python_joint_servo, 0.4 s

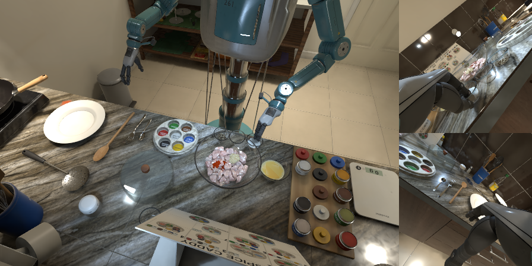R joints -13 40 6 109 35 -57 9, 382 -405 103, 0 0 -100, 100 0 0, 96, tips 15 -12 123, 21 106 124, 4 106 125. L joints -9 36 -31 98 -43 -27 79, 406 254 26, 44 -3 -90, -90 7 -44, 0, tips 14 -38 125, 24 -48 125, 7 -53 126. Torso joints 496. Base. Camera 1050 316 796, -55 -30 -78, -47 88 -1
right.servo_j([-0.233, 0.707, 0.113, 1.908, 0.616, -1.003, 0.160])
right.gripper.move(0.096)
right.move_thumb(0.015, -0.012, 0.123)
right.move_index(0.021, 0.106, 0.124)
right.move_middle(0.004, 0.106, 0.125)
left.servo_j([-0.160, 0.628, -0.542, 1.717, -0.752, -0.464, 1.385])
left.gripper.move(0.000)
left.move_thumb(0.014, -0.038, 0.125)
left.move_index(0.024, -0.048, 0.125)
left.move_middle(0.007, -0.053, 0.126)
torso.move(0.496)
base.move(0.000, 0.000, 0.000)

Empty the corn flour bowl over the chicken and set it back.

left.servo_j([-0.160, 0.627, -0.542, 1.716, -0.753, -0.463, 1.385])
left.move_thumb(0.020, -0.076, 0.105)
left.move_index(0.018, -0.032, 0.117)
left.move_middle(0.005, -0.035, 0.116)
